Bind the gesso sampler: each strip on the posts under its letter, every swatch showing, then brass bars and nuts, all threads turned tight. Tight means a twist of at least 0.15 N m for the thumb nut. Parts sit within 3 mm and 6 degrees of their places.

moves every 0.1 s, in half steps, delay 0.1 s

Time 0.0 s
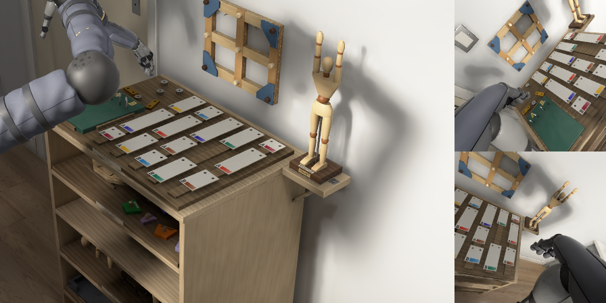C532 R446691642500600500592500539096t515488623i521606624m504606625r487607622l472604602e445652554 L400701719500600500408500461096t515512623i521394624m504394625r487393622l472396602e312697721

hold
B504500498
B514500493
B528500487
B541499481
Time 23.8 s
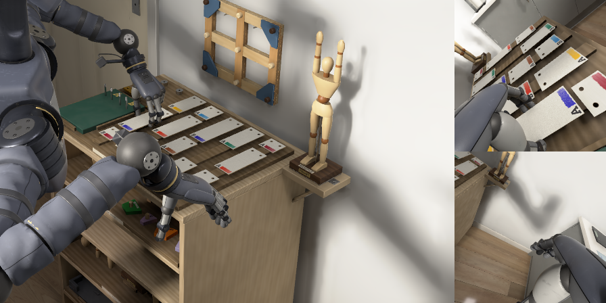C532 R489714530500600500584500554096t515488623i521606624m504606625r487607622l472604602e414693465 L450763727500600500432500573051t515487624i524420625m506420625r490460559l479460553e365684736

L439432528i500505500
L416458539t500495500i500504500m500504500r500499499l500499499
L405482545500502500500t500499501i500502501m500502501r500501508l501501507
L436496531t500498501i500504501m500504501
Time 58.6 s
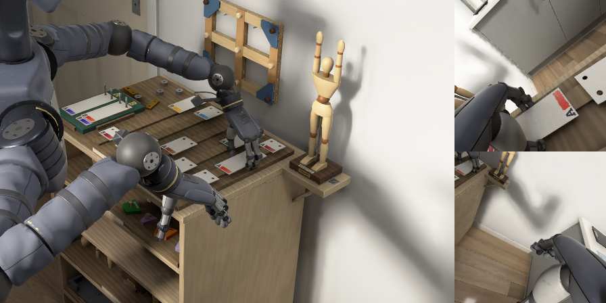C532 R489714530500600500584500554096t515488623i521606624m504606625r487607622l472604602e414693465 L519771677500600500433500574052t515487625i524420626m506420625r490460561l479461555e433707725

Lt501486498m500507499r500500497l500500498
L500496500
L500490500r500499498l500499498
L500476500
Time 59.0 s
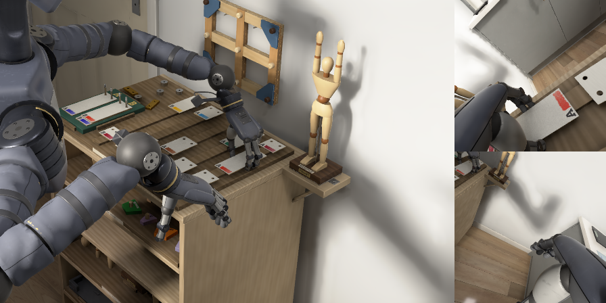C532 R489714530500600500584500554096t515488623i521606624m504606625r487607622l472604602e414693465 L519770677500600500433500574052t515487624i524420626m506420625r491460558l479460553e433707725

L498460501
L486444508r499499499l500499499
L465432523
L440440538e440466536
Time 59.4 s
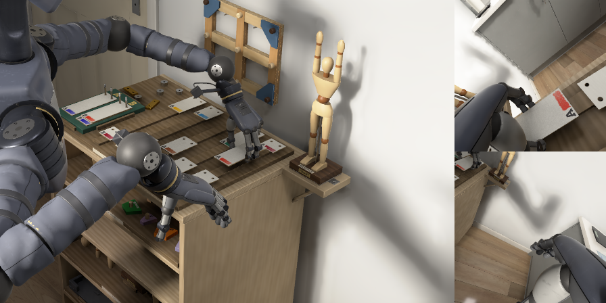C532 R489714529500600500584500554096t515488623i521606624m504606625r487607622l472604602e414693465 L517760678500600500433500574052t515487624i524420626m506420625r490459557l478459552e428702729

L422462552r500499499e420470540
L413484557
L411496558
L411500559
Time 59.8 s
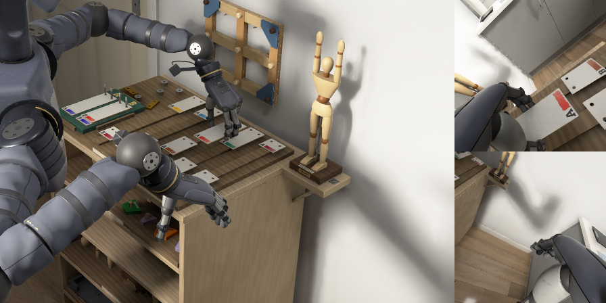C532 R489714530500600500584500554096t515488623i521606624m504606625r487607622l472604602e414693465 L497753691501600500433500574052t515487624i524420626m506420625r490458556l478459551e409697737

L409500560
L409500558
L409500558
L409502558
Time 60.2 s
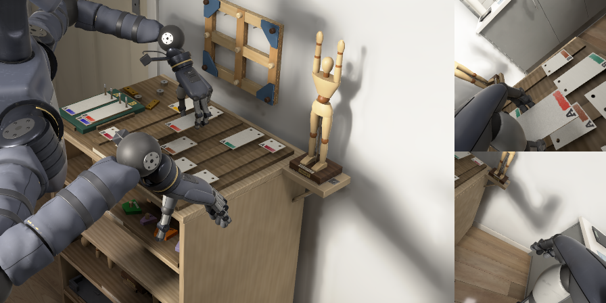C532 R489714530500600500584500554096t515488623i521606624m504606625r487607622l472604602e414693465 L480753703501600500433500574052t515487624i524420626m506420625r490458556l478459551e387692740

L411502558
L411500559
L409500560
L409500560
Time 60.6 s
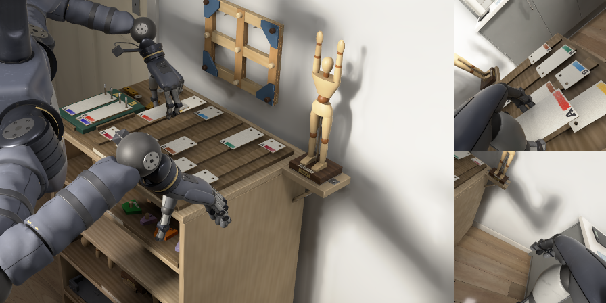C532 R489714530500600500584500554096t515488623i521606624m504606625r487607622l472604602e414693465 L460753716501600500433500574052t515487624i524420626m506420625r490458556l478459551e368684737

L409502558e428476473
L411502558
L411500559t500487499r500499499
L409500560
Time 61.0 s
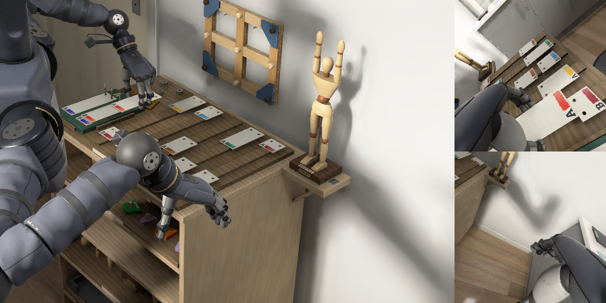C532 R489714530500600500584500554096t515488623i521606624m504606625r487607622l472604602e414693465 L440753729500600500433500574052t515487624i524420626m506420625r490458556l478459551e353679730

L409500558
L411502558
L413504557
L425510549
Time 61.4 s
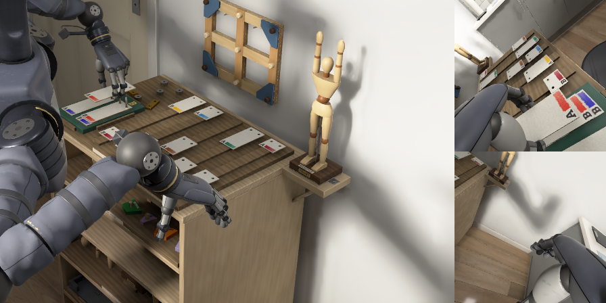C532 R489714530500600500584500554096t515488623i521606624m504606625r487607622l472604602e414693465 L420754742501600500433500574052t514487625i524421626m506421625r490457556l478459551e344676725

L446520537
L471520521
L488510508
hold
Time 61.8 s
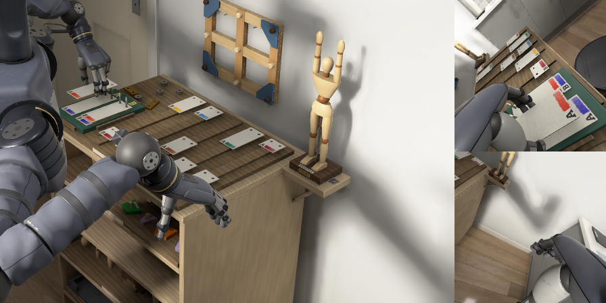C532 R489714530500600500584500554096t515488623i521606624m504606625r487607622l472604602e414693465 L410757748500600500433500574052t514487625i524421626m506421625r490457556l478459551e342676724

hold
hold
L500504500
L500506500
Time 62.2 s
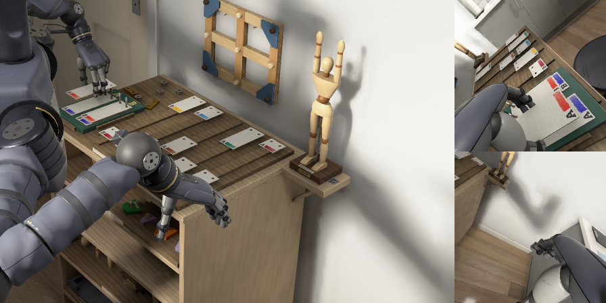C532 R489714530500600500584500554096t515488623i521606624m504606625r487607622l472604602e414693465 L410758748500600500433500574052t514487625i524421626m506421625r490457556l478459551e342676724

L500506500
L499506498
hold
L502502499
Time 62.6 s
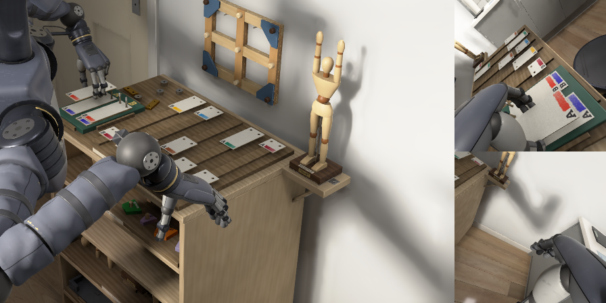C532 R489714530500600500584500554096t515488623i521606624m504606625r487607622l472604602e414693465 L410759748500600500433500574052t514487625i524421626m506421625r490457556l478459551e342677724

L502504501
L500504500
L500502500
hold
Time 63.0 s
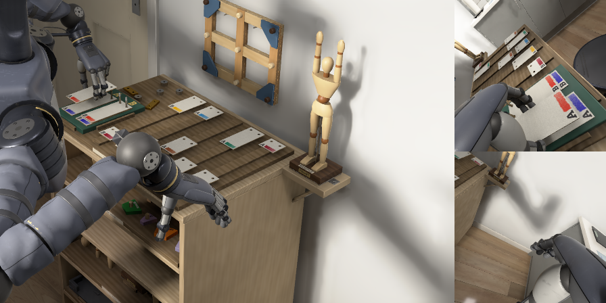C532 R489714530500600500584500554096t515488623i521606624m504606625r487607622l472604602e414693465 L410759748500600500433500574052t514487625i524421626m506421625r490457556l478459551e343677724

hold
L498502501
hold
L499502498
Lt501486498i499506499
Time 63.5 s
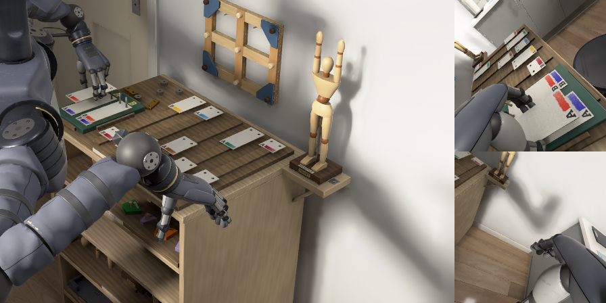C532 R489714530500600500584500554096t515488623i521606624m504606625r487607622l472604602e414693465 L410760748500600500433500574052t514487625i524421626m506421625r490457556l478459551e343677724

hold
L502500499
hold
L502500501
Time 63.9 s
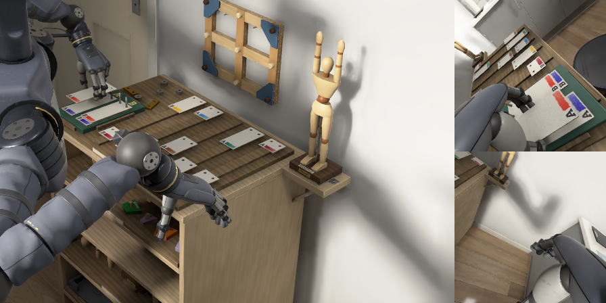C532 R489714530500600500584500554096t515488623i521606624m504606625r487607622l472604602e414693465 L410760748500600500433500574052t515487624i524420625m506421625r490457556l478459551e343677724

L501498502
L499498502
L498500501
hold
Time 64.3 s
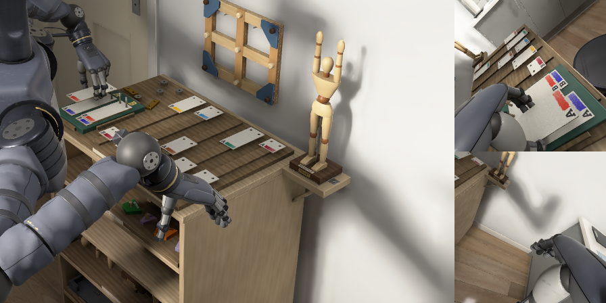C532 R489714530500600500584500554096t515488623i521606624m504606625r487607622l472604602e414693465 L410760748500600500433500574052t515487624i524420625m506421625r490457556l478459551e343677724

hold
hold
L499508498
L499516498
L500520500
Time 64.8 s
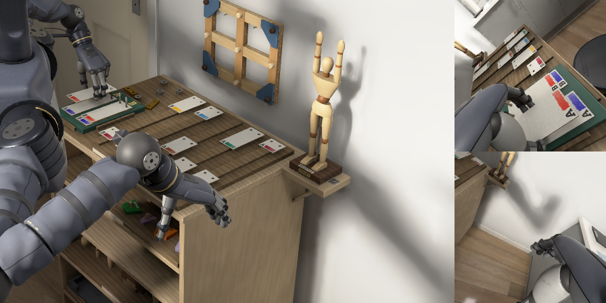C532 R489714530500600500584500554096t515488623i521606624m504606625r487607622l472604602e414693465 L410761748500600500433500574052t515487624i524420625m506421625r490457556l478459551e343677725

L501522502
L500522500
L500518500
L500510500
